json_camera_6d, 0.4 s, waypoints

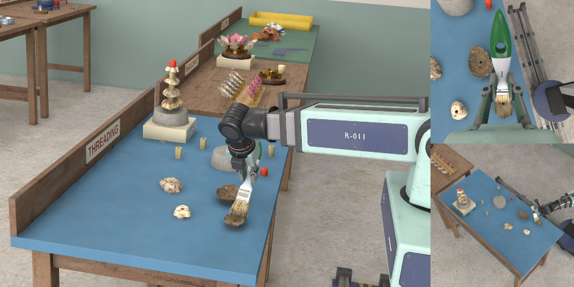R 89 86 1623, 17 61 78, 92 19 -35, 19. Base. Camera 730, 7 -94 -33
{"arm": {"position": [0.089, 0.086, 1.623], "rotation": [0.356, -0.774, 0.525, 0.919, 0.186, -0.348], "gripper": 0.019}, "base": [0.000, 0.000, 0.000]}

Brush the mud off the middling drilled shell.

{"arm": {"position": [0.082, 0.094, 1.607], "rotation": [0.356, -0.770, 0.530, 0.919, 0.186, -0.347], "gripper": 0.000}, "base": [0.000, 0.000, 0.000]}
